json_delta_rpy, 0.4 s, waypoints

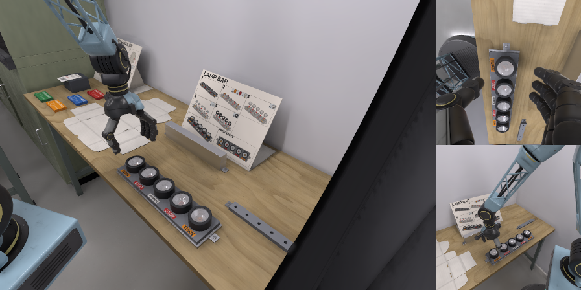R 541 5 992, -1 -9 -100, 90 -42 3, 100, tips 0 -63 175, 30 60 178, 0 61 178, -30 60 178. Camera -55 -470 1487, 79 22 -58, 30 -95 4

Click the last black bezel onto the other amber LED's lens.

{"arm": {"position": {"x": 12.6, "y": -6.1, "z": 44.8}, "rotation": {"roll": 0.0, "pitch": 0.4, "yaw": 0.0}, "thumb": {"thumb_x": 0.0, "thumb_y": 0.3, "thumb_z": 0.1}, "index": {"index_x": 0.0, "index_y": 0.4, "index_z": 0.0}, "middle": {"middle_x": 0.0, "middle_y": -0.4, "middle_z": 0.0}, "ring": {"ring_x": 0.0, "ring_y": 0.9, "ring_z": 0.0}}}
